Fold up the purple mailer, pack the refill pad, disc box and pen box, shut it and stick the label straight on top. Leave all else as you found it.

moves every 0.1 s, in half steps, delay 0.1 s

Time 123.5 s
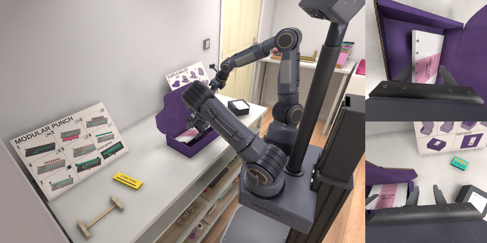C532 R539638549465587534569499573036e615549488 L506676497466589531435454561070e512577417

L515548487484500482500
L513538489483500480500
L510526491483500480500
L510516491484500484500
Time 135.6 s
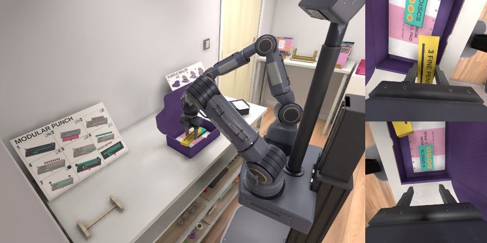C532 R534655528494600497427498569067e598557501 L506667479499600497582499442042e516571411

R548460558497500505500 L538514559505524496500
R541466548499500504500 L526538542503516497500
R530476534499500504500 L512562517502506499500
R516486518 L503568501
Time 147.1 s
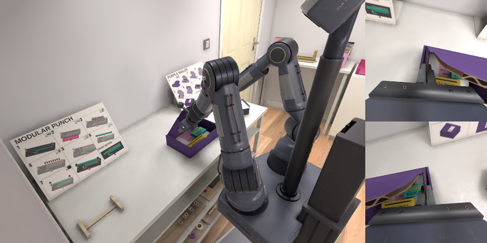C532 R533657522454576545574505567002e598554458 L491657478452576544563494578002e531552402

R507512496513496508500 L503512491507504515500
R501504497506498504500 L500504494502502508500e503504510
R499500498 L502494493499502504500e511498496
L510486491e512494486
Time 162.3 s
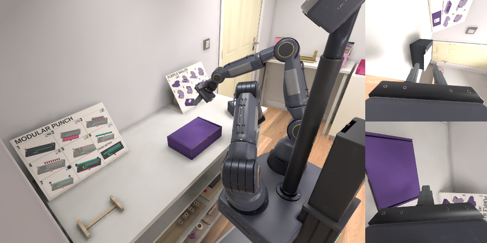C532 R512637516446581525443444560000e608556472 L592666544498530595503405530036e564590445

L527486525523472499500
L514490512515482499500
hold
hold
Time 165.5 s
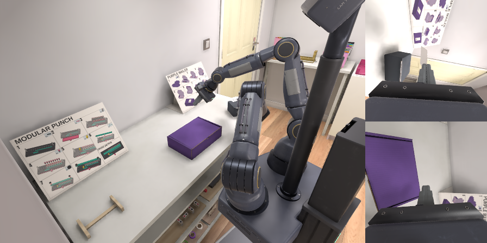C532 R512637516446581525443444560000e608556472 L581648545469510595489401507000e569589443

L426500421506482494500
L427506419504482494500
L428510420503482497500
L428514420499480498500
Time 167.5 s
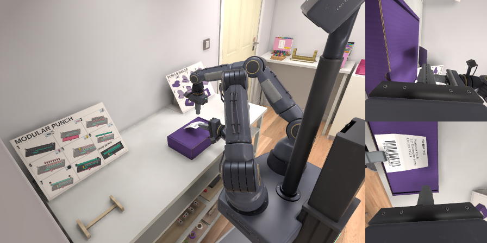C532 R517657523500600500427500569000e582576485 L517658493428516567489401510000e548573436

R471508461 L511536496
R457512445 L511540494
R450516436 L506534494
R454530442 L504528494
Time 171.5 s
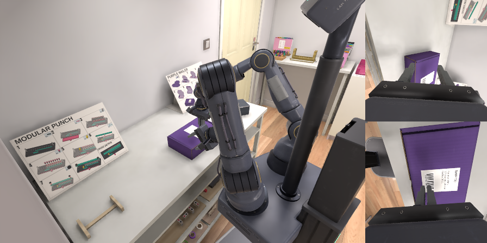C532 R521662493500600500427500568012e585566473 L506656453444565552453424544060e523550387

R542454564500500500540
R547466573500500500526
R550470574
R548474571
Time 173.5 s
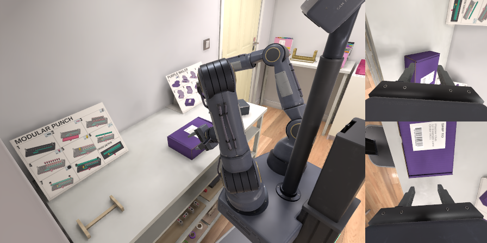C532 R539647522500600500427500568059e601563480 L506656453444565552453424544060e523550387

done
